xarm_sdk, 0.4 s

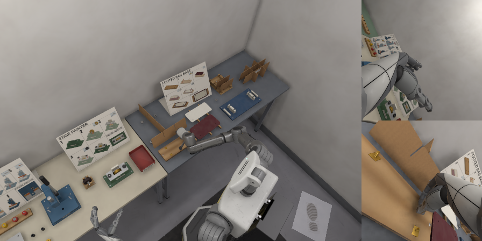R 621 -296 27, -1 -32 -95, 97 -22 6, 0, tips 19 45 122, 20 58 123, 7 48 73, -11 45 65. L 508 452 488, 56 -81 17, -82 -57 2, 104, tips 9 10 133, 25 -112 135, 7 -113 135, -11 -113 131. Base. Camera 96 518 1735, 31 -45 -84, -79 -62 4
right.set_servo_cartesian([621.4, -295.8, 27.3, 176.2, 18.6, 75.9])
right.set_gripper_position(0)
right.move_thumb(18.7, 44.6, 121.7)
right.move_index(19.7, 57.7, 123.2)
right.move_middle(7.1, 47.6, 73.1)
right.move_ring(-11.0, 44.9, 64.8)
left.set_servo_cartesian([507.8, 451.7, 487.8, 6.8, -79.9, 118.1])
left.set_gripper_position(850)
left.move_thumb(8.8, 9.9, 133.1)
left.move_index(24.9, -112.5, 134.8)
left.move_middle(6.5, -112.5, 135.3)
left.move_ring(-11.4, -113.1, 131.3)
base.move(0.0, 0.0, 0.0)

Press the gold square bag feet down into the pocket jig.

right.set_servo_cartesian([620.9, -299.9, 27.6, 176.6, 8.5, 76.0])
right.move_thumb(18.8, 45.9, 120.9)
right.move_index(20.1, 55.5, 122.1)
right.move_middle(7.0, 47.6, 72.7)
right.move_ring(-11.0, 44.8, 64.6)
left.set_servo_cartesian([507.9, 451.8, 487.7, 6.6, -79.9, 118.3])
